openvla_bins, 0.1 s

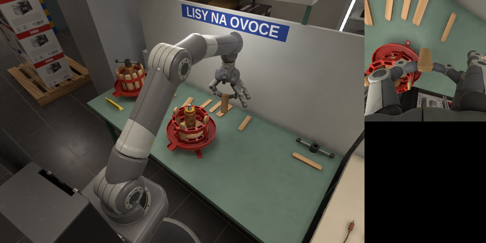R 218 -125 1086, 8 70 71, 92 22 -32, 31, tips 0 -29 158, 30 107 171, 0 26 160, -30 103 173. Base. Camera 926, -7 -71 -70

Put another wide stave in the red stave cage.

110 119 121 127 120 120 28 128 128 128 128 128 128 128 128 128 128 128 128 128 128 128
